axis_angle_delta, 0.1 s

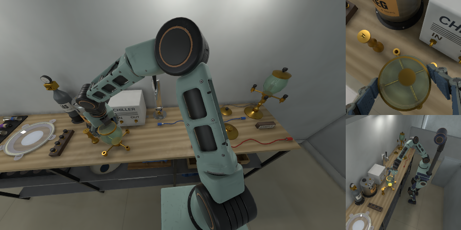R 410 452 173, 25 25 -94, 73 -68 1, 97. Base. Head -5 47. Camera -1 128 685, 68 -6 -73, -9 -100 0

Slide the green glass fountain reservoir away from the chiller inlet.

position: -0.2 0.2 0.4; rotation: 0.39 0.37 0.84 0.1; gripper: 8.8
base: 0.0 0.0 0.0
